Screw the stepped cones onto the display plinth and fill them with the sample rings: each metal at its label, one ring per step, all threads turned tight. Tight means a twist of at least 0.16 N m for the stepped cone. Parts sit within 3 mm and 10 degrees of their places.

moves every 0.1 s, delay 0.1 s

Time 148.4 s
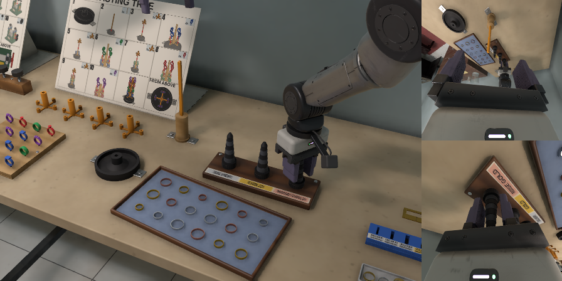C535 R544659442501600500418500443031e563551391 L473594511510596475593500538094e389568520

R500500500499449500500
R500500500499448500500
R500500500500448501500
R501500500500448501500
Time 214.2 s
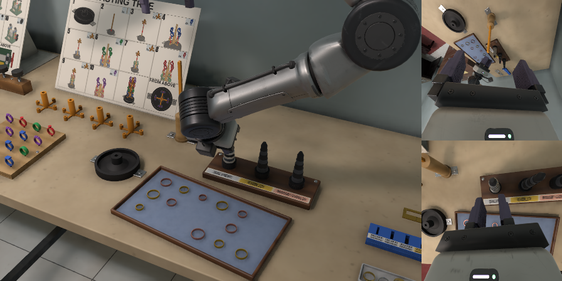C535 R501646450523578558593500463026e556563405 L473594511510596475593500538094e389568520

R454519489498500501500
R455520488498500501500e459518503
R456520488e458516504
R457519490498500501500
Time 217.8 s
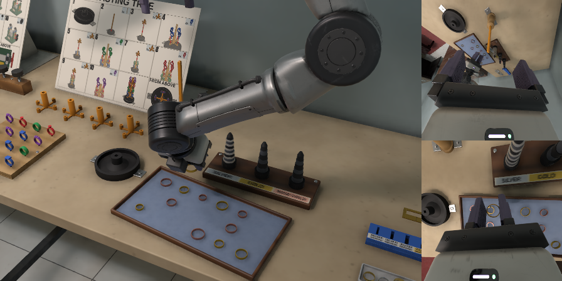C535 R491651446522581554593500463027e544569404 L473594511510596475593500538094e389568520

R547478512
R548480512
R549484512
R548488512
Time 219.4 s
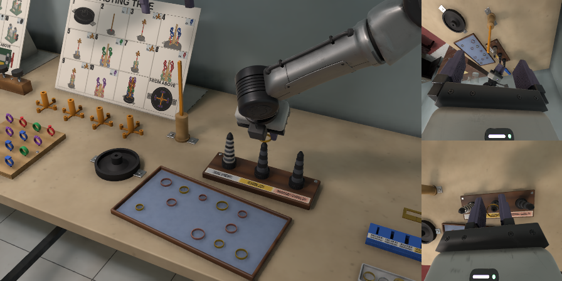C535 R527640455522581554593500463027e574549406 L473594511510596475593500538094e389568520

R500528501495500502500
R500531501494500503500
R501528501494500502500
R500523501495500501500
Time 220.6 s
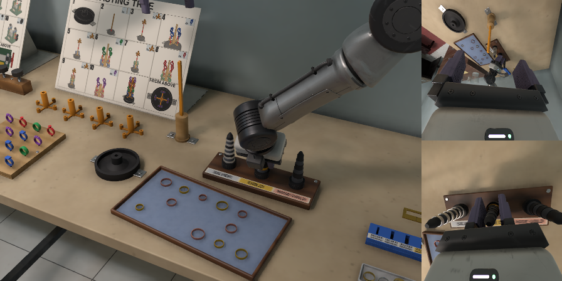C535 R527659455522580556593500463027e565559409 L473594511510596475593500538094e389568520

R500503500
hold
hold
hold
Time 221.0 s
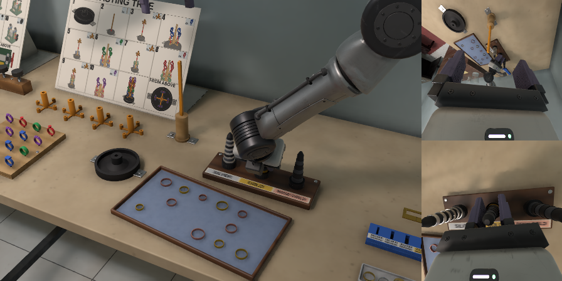C535 R527660455523578558593500463026e564560409 L473594511510596475593500538094e389568520

hold
hold
R500500500500500500510
hold
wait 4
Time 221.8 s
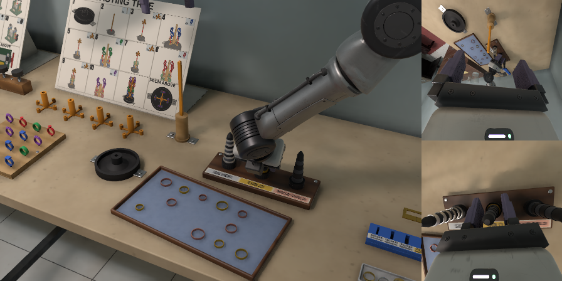C535 R527660455523578558593500463036e564560409 L473594511510596475593500538094e389568520

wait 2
R496499490
R491498479
R484497466
R477497461500500500497
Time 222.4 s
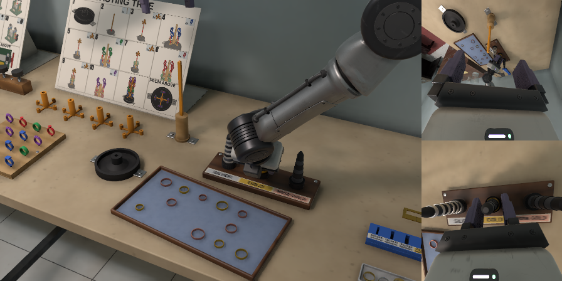C535 R525659449523578558593500463036e562559405 L473594511510596475593500538094e389568520

R466501464498500501500
R459505473497500501500
R465505481497500501500
R475503486
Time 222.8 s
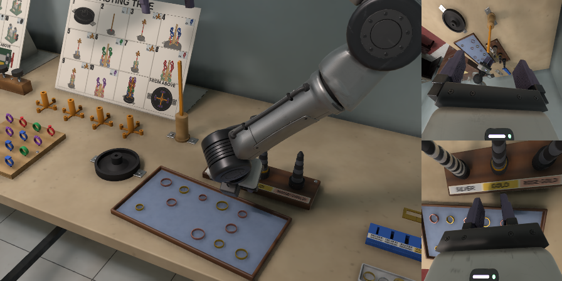C535 R511659436523580556593500463033e555562400 L473594511510596475593500538094e389568520

R488502492499500500500e493504501
hold
hold
hold
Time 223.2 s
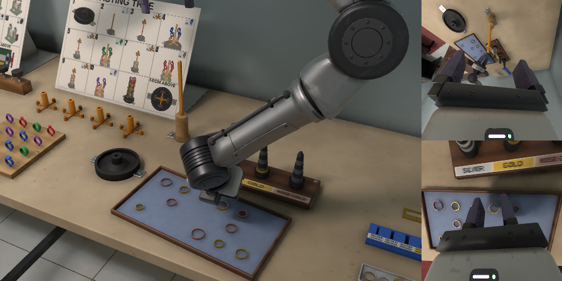C535 R504660432522581555593500463033e551564399 L473594511510596475593500538094e389568520

hold
hold
hold
R500506500
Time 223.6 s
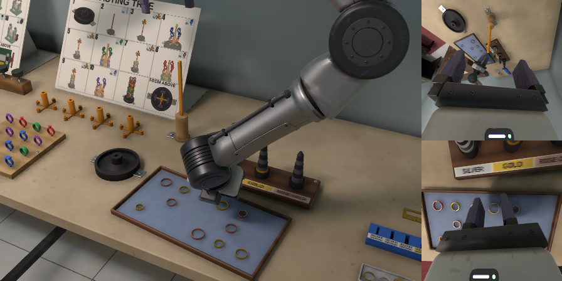C535 R505660432522581555593500463033e551564399 L473594511510596475593500538094e389568520

R500512500
R500514500
R499513500
R500508500
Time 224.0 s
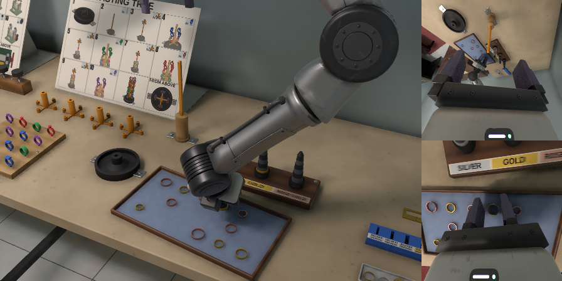C535 R505665432522581555593500463033e548566400 L473594511510596475593500538094e389568520

hold
hold
R500500500499500500489
hold
hold
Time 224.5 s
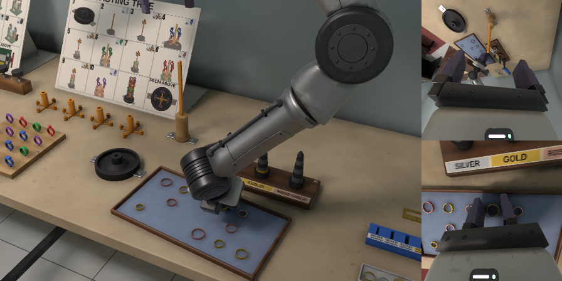C535 R505667432522581554593500463033e547567401 L473594511510596475593500538094e389568520

hold
hold
hold
R502490502
R505478505
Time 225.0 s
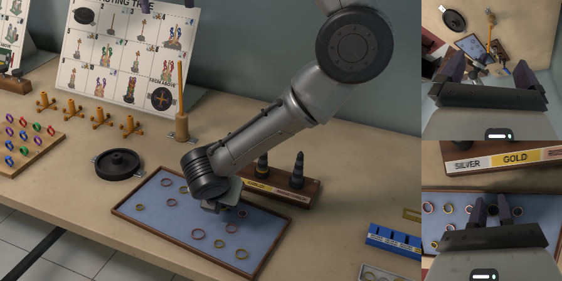C535 R505666432522581554593500463025e548566401 L473594511510596475593500538094e389568520

R513468512
R519463520
R524461525501500500500
R526462526
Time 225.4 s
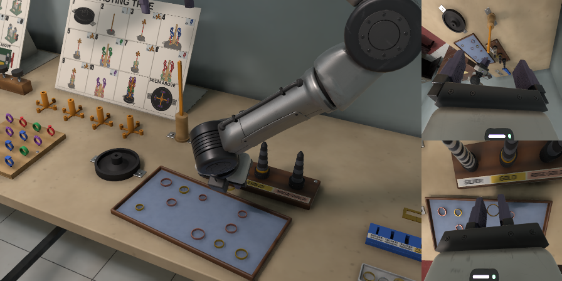C535 R511652438522581554593500463025e561558400 L473594511510596475593500538094e389568520

R529469529
R531478532
R526488529
R519495521
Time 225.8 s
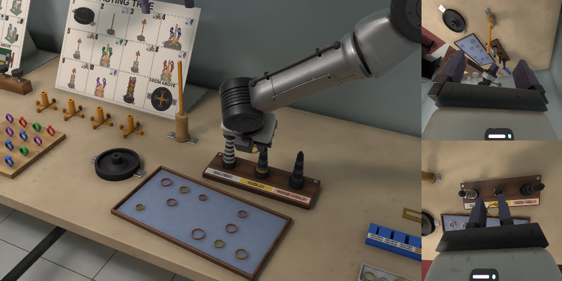C535 R523640451522581554593500463025e573550403 L473594511510596475593500538094e389568520

R510499511e507496508
hold
hold
hold
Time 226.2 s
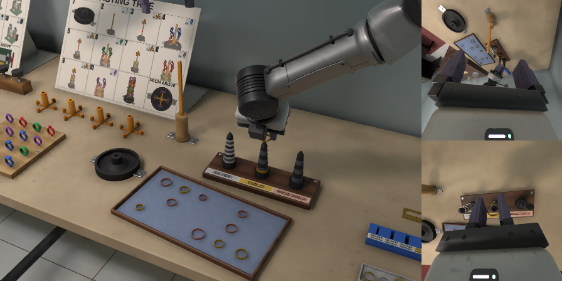C535 R527639455522581555593500463025e575549405 L473594511510596475593500538094e389568520

hold
hold
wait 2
R500507500498500501500
R500516500496500501500
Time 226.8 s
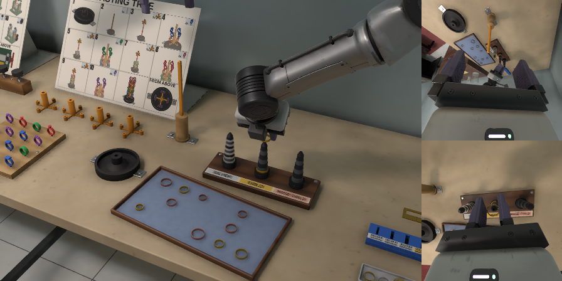C535 R527640454521582554593500463025e574549405 L473594511510596475593500538094e389568520

R500523501495500502500
R500527501494500503500
R501525501494500502500
R501519501495500502500
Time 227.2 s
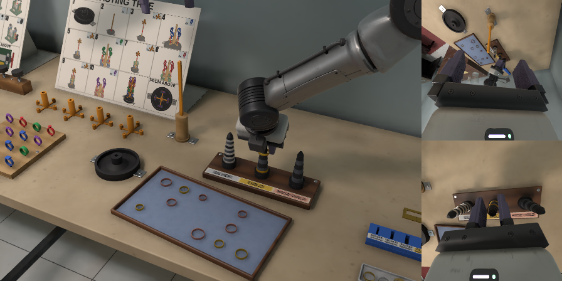C535 R527650455519586548593500463025e572552408 L473594511510596475593500538094e389568520

R500512500497500501500
R500507500
R500504500
R499502499503500499500
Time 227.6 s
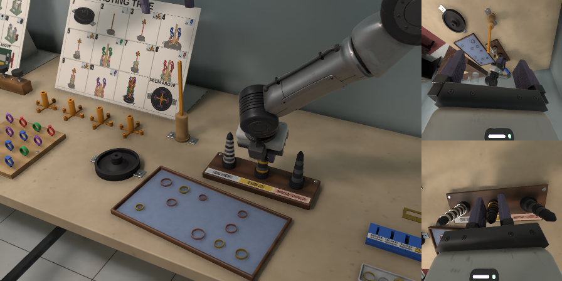C535 R527655455518588545593500463025e570555410 L473594511510596475593500538094e389568520

R499501498509500497500
R499502498514500495490
R499503499511500496490
R500504500505500498490
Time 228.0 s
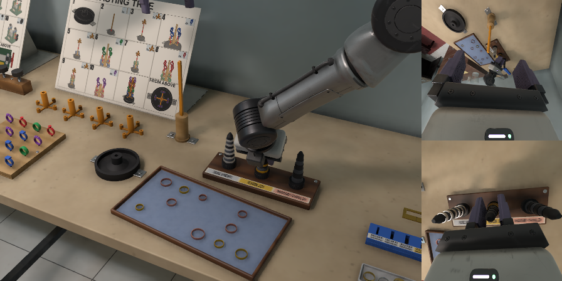C535 R527656454523579557593500463025e566557407 L473594511510596475593500538094e389568520

R500503500
hold
R500500500
hold
hold
hold
R500500500500500500510
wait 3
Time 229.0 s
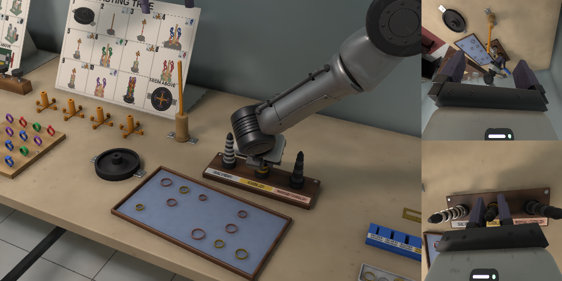C535 R527657454523578558593500463024e565558407 L473594511510596475593500538094e389568520

hold
hold
hold
hold
R496499490
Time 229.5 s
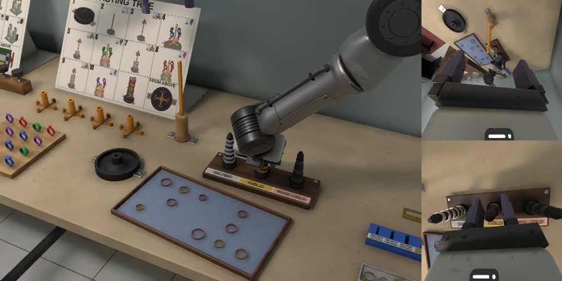C535 R527657454523578558593500463034e565558407 L473594511510596475593500538094e389568520

R492498478
R487498464
R485498455500500500497e493498483
R485501450e491499483
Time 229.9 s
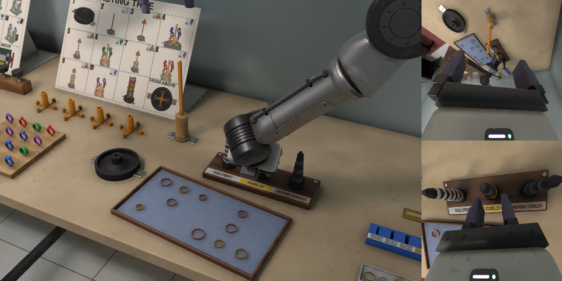C535 R522656440523578558593500463034e562557401 L473594511510596475593500538094e389568520

R488504449499500500500
R489506449498500501500
R489507448498500501500
R490507449498500500500
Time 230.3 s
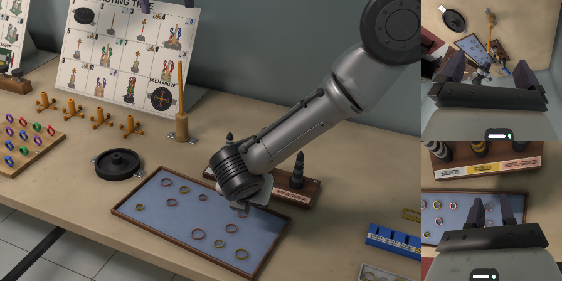C535 R517658418522579557593500463031e557557393 L473594511510596475593500538094e389568520

R490506451498500500500
R492504460498500501500
R494503472
R498502486
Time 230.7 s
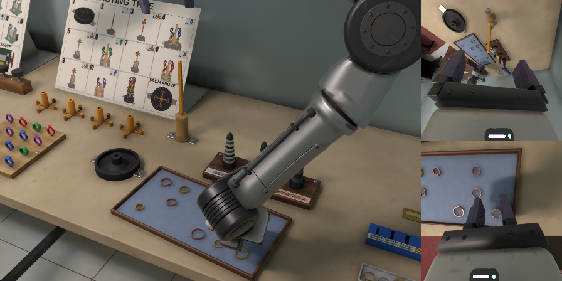C535 R513660400522581555593500463031e550557387 L473594511510596475593500538094e389568520

hold
hold
R500500501
hold
hold
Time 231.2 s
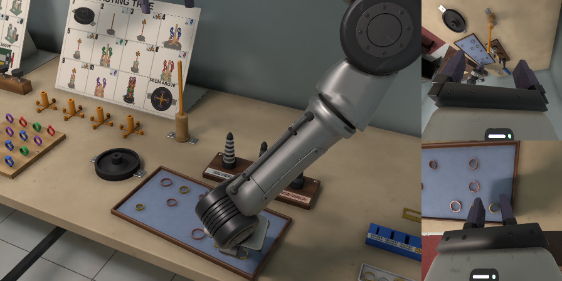C535 R512660399522581555593500463031e550557387 L473594511510596475593500538094e389568520

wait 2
R500506500
R500512500
R500515501
R501513500
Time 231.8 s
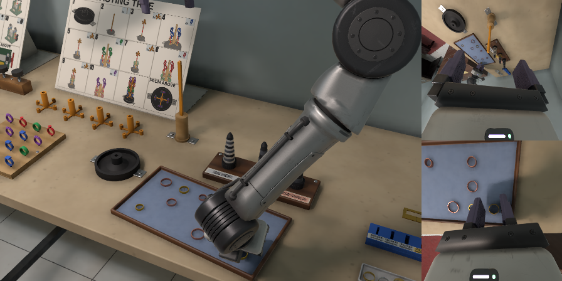C535 R512664399522581555593500463031e547560388 L473594511510596475593500538094e389568520

R500508500
hold
hold
R500500500500500500489
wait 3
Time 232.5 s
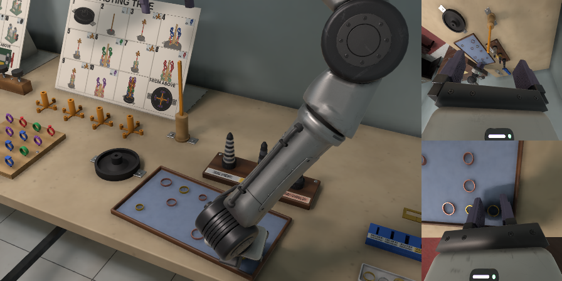C535 R513667399522581555593500463031e545561388 L473594511510596475593500538094e389568520

hold
hold
hold
hold
R501491504
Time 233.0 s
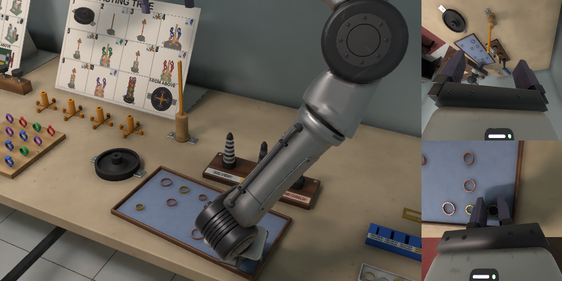C535 R512667399522581555593500463023e545561388 L473594511510596475593500538094e389568520

R503482510e519491501
R508476522e527488505
R509475536
R510476543500500500500
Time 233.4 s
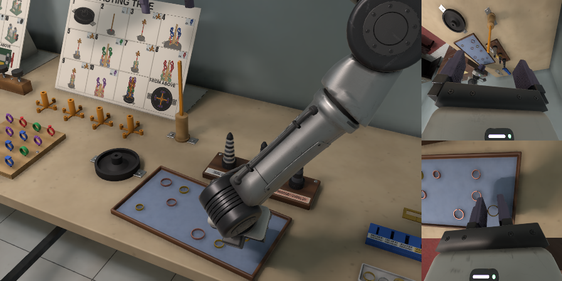C535 R515658406522581555593500463023e552557389 L473594511510596475593500538094e389568520

R511477544
R511477544
R511477544
R511478544
